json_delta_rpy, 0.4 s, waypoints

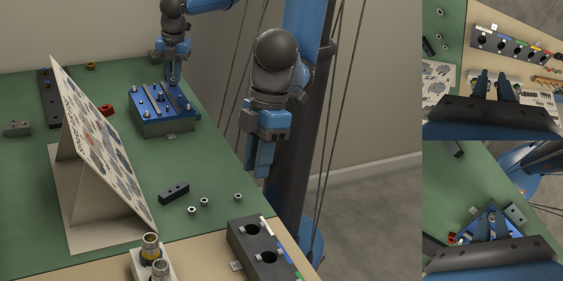R 243 -154 952, 0 0 -100, -77 64 0, 16. L 366 483 1104, 20 18 -96, -2 98 18, 24. Base. Camera 829 1117 1711, -41 -71 -58, -88 47 4

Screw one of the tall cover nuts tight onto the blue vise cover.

{"right": {"position": {"x": 1.3, "y": 0.4, "z": -0.3}, "rotation": {"roll": 0.1, "pitch": -0.1, "yaw": -53.7}, "grip": 0.08}, "left": {"position": {"x": 0.4, "y": 0.2, "z": -0.2}}, "base": {"forward": 0.1, "left": 0.0, "turn_left": 0.0}}
